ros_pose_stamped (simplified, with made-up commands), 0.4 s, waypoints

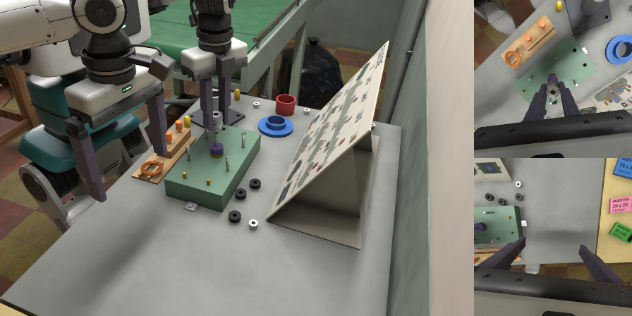R 439 -242 187, 0 0 -100, 0 -100 0, 128. L 426 17 142, 0 0 -100, 33 94 0, 29. Base. Camera 836 -555 577, -42 68 -61, 84 54 2
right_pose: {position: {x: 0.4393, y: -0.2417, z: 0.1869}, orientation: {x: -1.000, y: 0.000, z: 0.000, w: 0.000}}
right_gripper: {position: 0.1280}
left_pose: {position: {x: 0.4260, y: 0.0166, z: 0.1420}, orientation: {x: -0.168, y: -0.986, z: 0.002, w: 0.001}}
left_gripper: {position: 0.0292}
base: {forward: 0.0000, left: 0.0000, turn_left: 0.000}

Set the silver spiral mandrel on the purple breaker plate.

left_pose: {position: {x: 0.4261, y: 0.0167, z: 0.1282}, orientation: {x: -0.168, y: -0.986, z: 0.002, w: 0.001}}
left_gripper: {position: 0.0002}
base: {forward: -0.0001, left: 0.0000, turn_left: 0.000}
